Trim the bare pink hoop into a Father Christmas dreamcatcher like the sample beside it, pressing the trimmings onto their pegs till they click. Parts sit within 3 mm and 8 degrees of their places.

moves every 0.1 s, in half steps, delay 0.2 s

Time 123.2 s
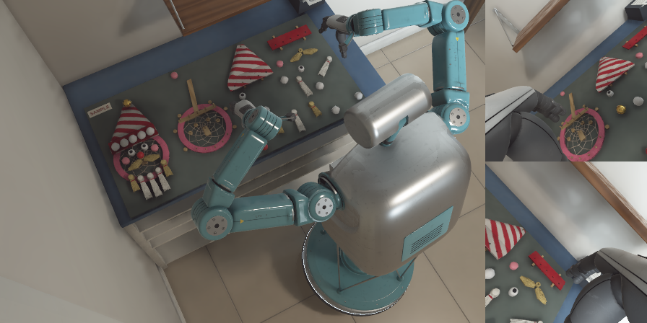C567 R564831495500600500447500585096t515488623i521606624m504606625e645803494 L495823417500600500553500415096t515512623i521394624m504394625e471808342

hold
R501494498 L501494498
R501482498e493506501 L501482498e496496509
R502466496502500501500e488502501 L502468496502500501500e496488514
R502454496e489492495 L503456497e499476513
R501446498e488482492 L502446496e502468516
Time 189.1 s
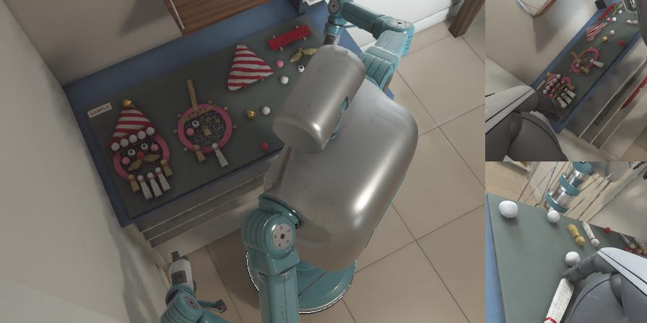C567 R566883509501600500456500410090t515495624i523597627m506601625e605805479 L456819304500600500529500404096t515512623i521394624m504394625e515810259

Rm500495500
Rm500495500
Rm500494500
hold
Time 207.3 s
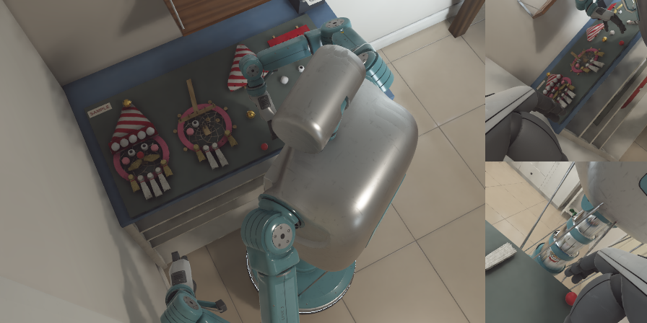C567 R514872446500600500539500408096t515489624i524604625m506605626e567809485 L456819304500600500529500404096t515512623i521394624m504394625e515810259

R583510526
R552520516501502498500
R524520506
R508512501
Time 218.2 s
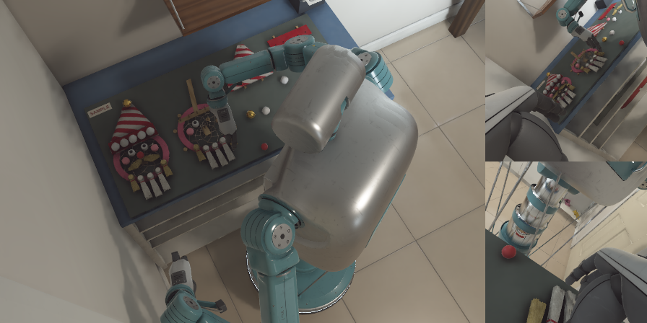C567 R480870434501600500522500402045t515507621i516591625m506544574e538812473 L456819304500600500529500404096t515512623i521394624m504394625e515810259

R539502581500568500500t500504497i501490492
R540502581500566500500t501503499i501497498e601478534
R542504582500566500500t500503500i500496500
R545506586500566500500t500502499i500498499m500500499
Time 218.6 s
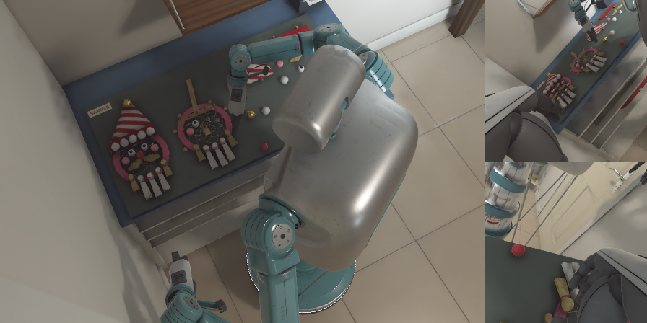C567 R488870451500600500473500404026t516519607i516576608m506544574e560812483 L456819304500600500529500404096t515512623i521394624m504394625e515810259

R550508590500566500500t500500499i500498500m501500500
R555510594500566500500i500499500
R557512598500564500500t500501500i500497499m500500498
R559514598500564500500t500499501i500499500m499500500
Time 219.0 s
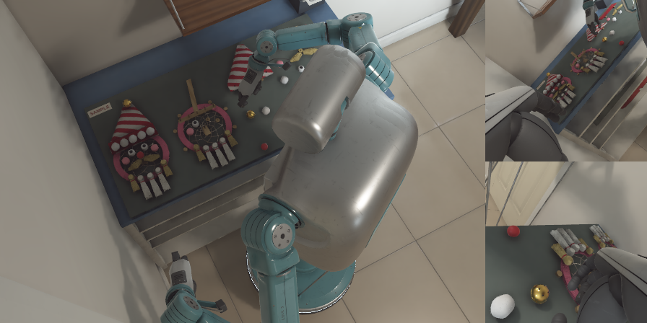C567 R498871469500600500432500427022t516521606i517572607m506544574e580806487 L456819304500600500529500404096t515512623i521394624m504394625e515810259

R559514598502564501500t500501500i500498499m500500499
R559514598502564501500i500502500m500500501
R560516597500564500500
R557516593501560498500i500502501
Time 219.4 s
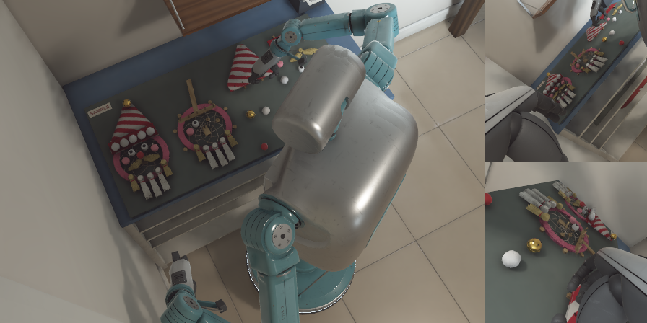C567 R510874489500600499406500466021t516521606i517570607m506544573e596797488 L456819304500600500529500404096t515512623i521394624m504394625e515810259

R552516584501554498500
R536520557500538500500
R519524530502522501500
R506518511
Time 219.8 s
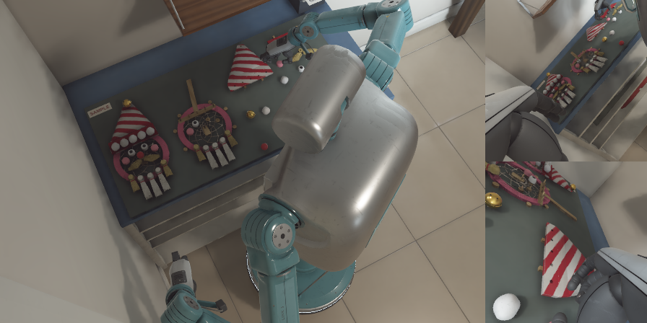C567 R522877509500600499400500509021t516522606i517572608m506544574e602790488 L456819304500600500529500404096t515512623i521394624m504394625e515810259

hold
hold
hold
R500516500
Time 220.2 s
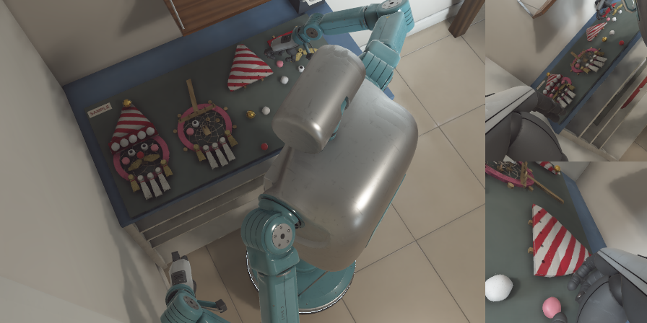C567 R524880513500600500402500519021t516522606i517572608m506544574e602791487 L456819304500600500529500404096t515512623i521394624m504394625e515810259

R498532499e486520498
R498540499
R499532502
R503522499
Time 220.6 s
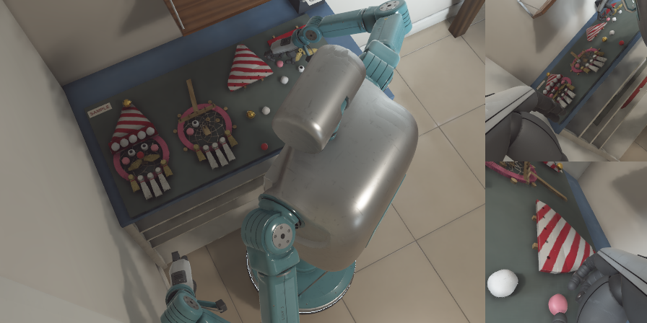C567 R524885513500600500402500519021t516522606i517572608m506544574e601794487 L456819304500600500529500404096t515512623i521394624m504394625e515810259

hold
hold
R500502500499498497500t501502500i500497500
Rt501504500i500495500
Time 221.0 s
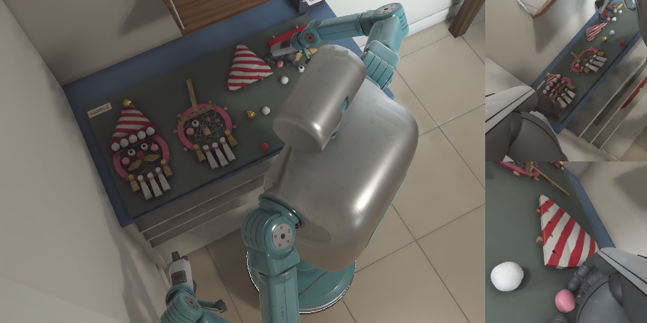C567 R524888513500600500402500519021t516522606i517572607m506544574e600797486 L456819304500600500529500404096t515512623i521394624m504394625e515810259

hold
Rt500503500i500495500
Rt500502500i500496500
Rt500502500i500496500
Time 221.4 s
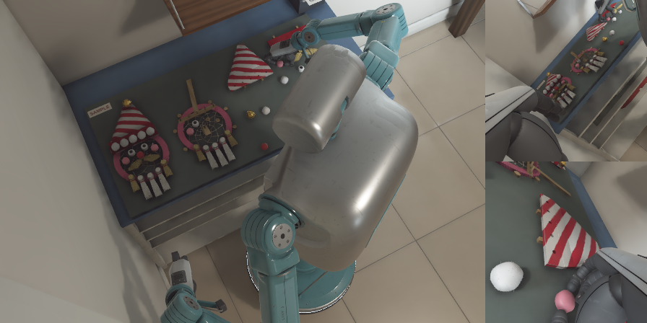C567 R524888513501600500402501518016t517525606i517568607m506544574e599797486 L456819304500600500529500404096t515512623i521394624m504394625e515810259

Rt500502500i500496500
Rt500503500i500496500
Rt500499500i500499500
Rt500501499i500498499m500500498
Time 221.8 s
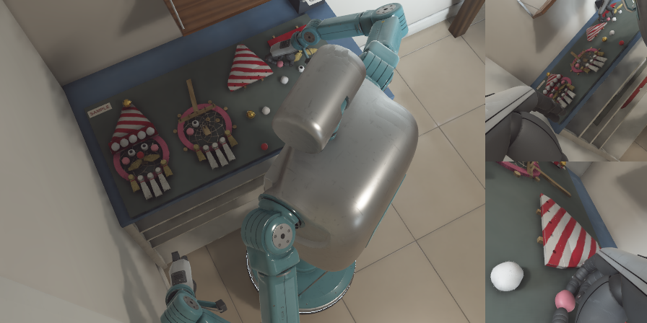C567 R524888513501600500402501518012t517527606i518565607m506544574e599797486 L456819304500600500529500404096t515512623i521394624m504394625e515810259

R501498498t500502499m500500497
R499484497t501504499i501497499m500500497
R491466491m500500497
R474460475499494502500i501496499m500500497
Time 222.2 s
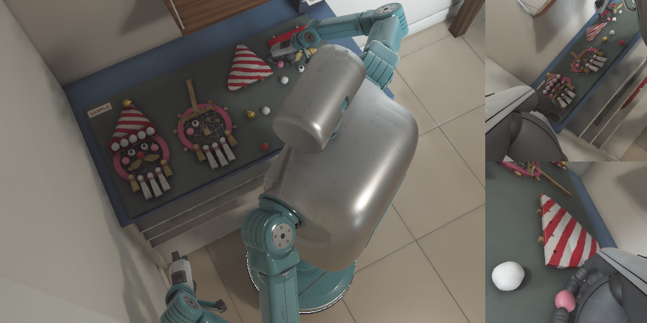C567 R524888513501600500402501518011t517528606i518565607m506544572e600797486 L456819304500600500529500404096t515512623i521394624m504394625e515810260

R456466456499488502500i500496499m500500497
R436478437500482500500m500500497
R425486423500480500500m500500497
R420488419500480500500
